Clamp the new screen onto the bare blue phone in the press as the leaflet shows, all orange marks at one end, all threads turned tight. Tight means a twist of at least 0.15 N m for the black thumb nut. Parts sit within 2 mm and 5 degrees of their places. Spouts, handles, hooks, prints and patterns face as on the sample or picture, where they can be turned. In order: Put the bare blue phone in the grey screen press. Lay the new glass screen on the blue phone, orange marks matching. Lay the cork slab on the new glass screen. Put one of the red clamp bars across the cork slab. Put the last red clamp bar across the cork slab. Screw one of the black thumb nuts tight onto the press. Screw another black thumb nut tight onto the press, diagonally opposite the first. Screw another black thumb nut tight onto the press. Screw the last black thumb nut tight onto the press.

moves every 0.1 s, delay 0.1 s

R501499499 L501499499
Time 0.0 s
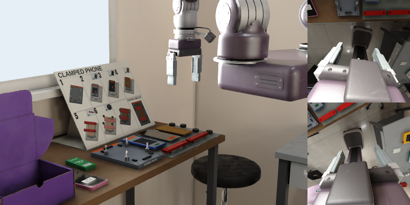C513 R575550622500600500576500565094e603434597 L523559583500600499576500565094e537440552

B504503504
B515510513
B528518524
L493502501 B537525533
B541529537
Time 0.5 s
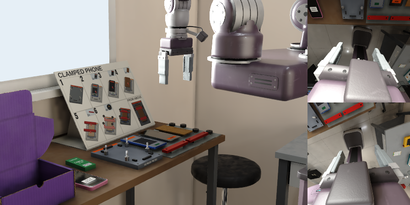C513 R559550624499600500572500570094e586434601 L510559581500600499572501570094e523441552

B540528535
R501499498 B533522529
B521514519
hold
hold
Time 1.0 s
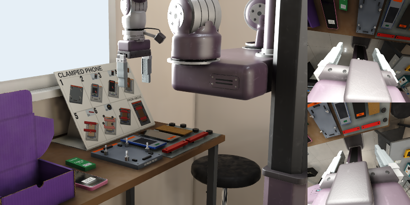C513 R530550624501600500565499576094e564434603 L486560577501600499565500576094e506440549

hold
hold
hold
hold
hold
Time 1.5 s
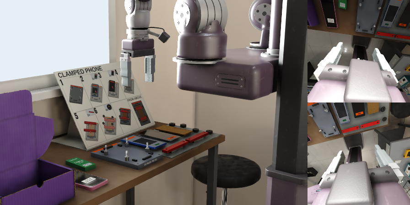C513 R533550624500600500565500576094e564434604 L488559577500600499565500576094e506441549

hold
hold
hold
R495505500500500500494 L497499495
R486512501 L492497488
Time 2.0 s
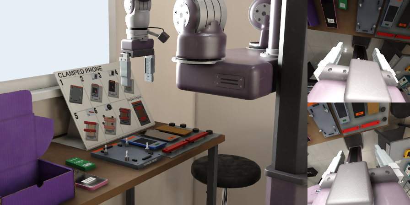C513 R533550624500600500565500576093e564434604 L488559577500600499565500576094e506440549

R469526502500499500500 L485495476
R455540503500498500500 L479493465
R450548503500498500500 L475492458
R450551503500498501500 L473491456
R457552502500498502500 L474491455
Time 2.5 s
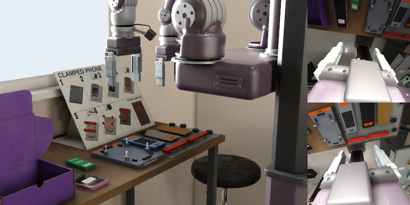C513 R509573627502600500563499578088e537454613 L475555558501600500565499576094e502437537

R467553502501498502500 L476491457
R478552501 L481492465
R488549501 L487494475
R495544501 L494497486
R499539501 L498498495
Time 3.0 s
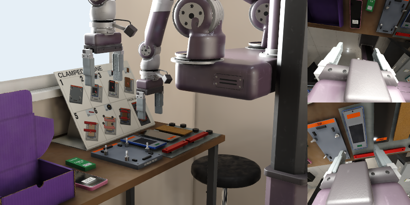C513 R498598628501600500562499579088e523475616 L466552543501600501565499576094e500436529

R501530500
R502520500
R502511500
R501505500
hold
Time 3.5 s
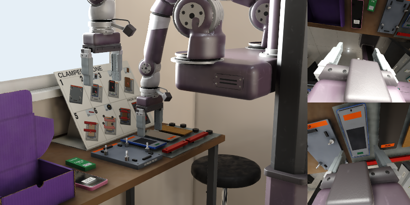C513 R497611628500600500561500579088e519489618 L465552542501600500565500576094e500436528

hold
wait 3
R502498500 L503499500
hold
hold
hold
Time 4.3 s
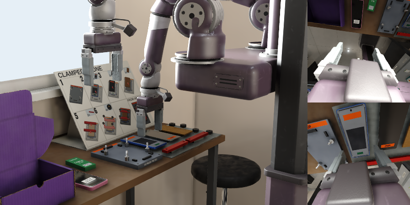C513 R497611628500600500561500579088e519488618 L466552542501600500565500576094e500436528

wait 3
R498503502
R495508504499500500500
R494515504 L501499500
R495519504
R497516503
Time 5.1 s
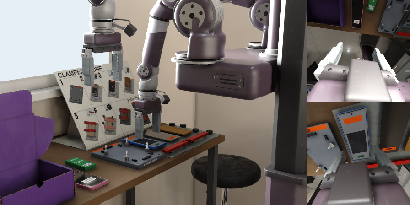C513 R495616630500600499561500579088e518495619 L466552542501600500565500576094e500436528

R500511501
R501507500
R501504499
hold
R501500500
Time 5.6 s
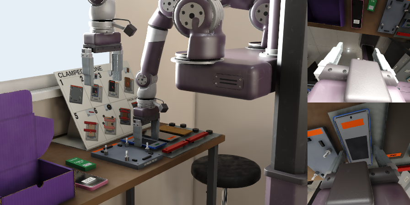C513 R494621630500600499561500579088e517499619 L466552542501600500565500576094e500435528

R501499500500500500481
hold
hold
hold
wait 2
R501496500500500500490
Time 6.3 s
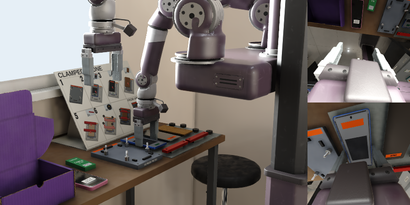C513 R494621630500600500561500579076e517499619 L466552542501600500565500576094e500436528

R501490500
R501480500
R500472499
R498472493
R495477485
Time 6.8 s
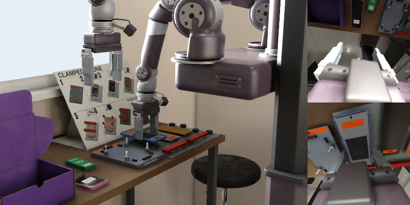C513 R494614630500600500561500579076e518492619 L466552542501600500565500576094e500435528

R490487472
R486495461
R484498455
R484500456
R486503461
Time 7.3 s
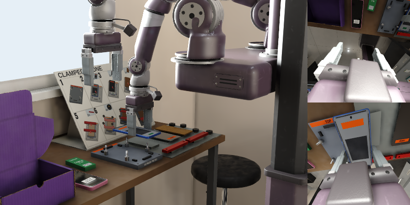C513 R488607614501600500561500579076e515487606 L466552542501600499565500576094e500436528

R490506468
R493507478
R496506487
R498503494
R501501498
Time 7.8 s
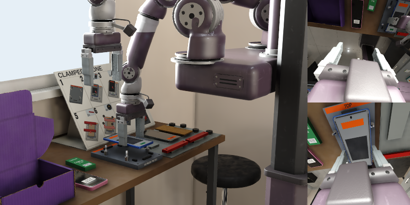C513 R481611599500600500562500579076e512491595 L466552542501600500565500576094e500436528

R501500500
hold
hold
hold
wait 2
R501501500501499500500
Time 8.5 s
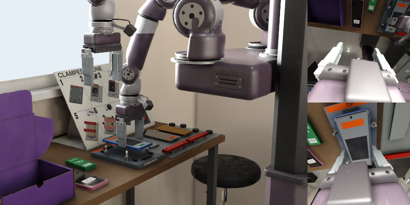C513 R481611598500600499561500579076e512492595 L466552542501600500565500576094e500436528

R501504500
R500509500
R500513500
R501513500
R501510500
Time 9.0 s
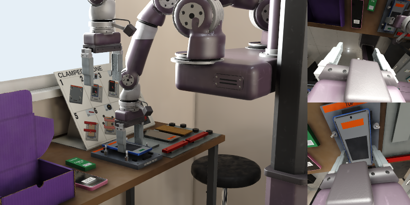C513 R481616598501600500561499579076e511496594 L466552542501600500565500576094e500436528

R501506500
R502504500
R502503500
R501502500
hold
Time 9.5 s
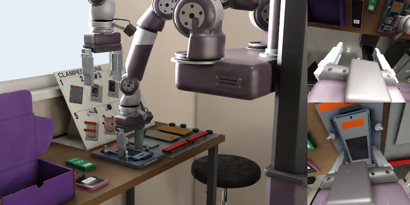C513 R481620598501600500561500579076e511500594 L466552542501600500565500576094e500436528

hold
R501500500500500501510
hold
hold
hold
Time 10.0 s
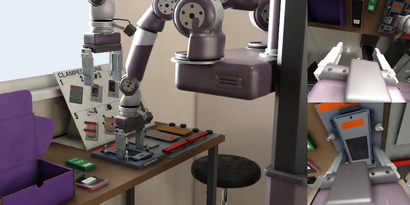C513 R481620598500600500561500579086e511501595 L466552542501600500565500576094e500436528

hold
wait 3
R501493500
R501486500
R501478500
R502472501500500500493
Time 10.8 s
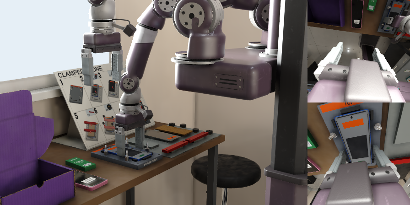C513 R481616598500600500561500579086e512495594 L466552542501600500565500576094e500436528

R504476505
R507486512
R516494528500501499500
R525498545
R532499557500501500500
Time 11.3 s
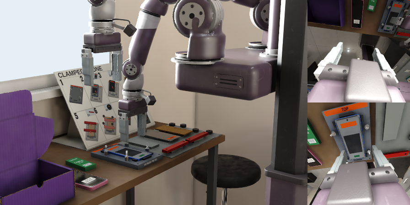C513 R486608607500600500562500579079e515487603 L466552542501600500565500576094e500436528

R536499563
R535499562501501500500
R533500558
R529503550
R524505542501501499500
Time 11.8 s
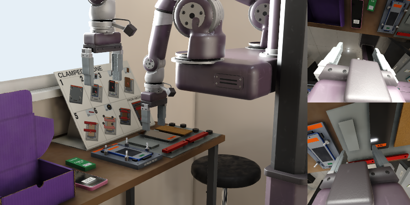C513 R504608639500600500563501578079e526486628 L466552542501600500565500576094e500436528

R517507530
R511507520
R506505510 L501499499
R502502504
R501500501
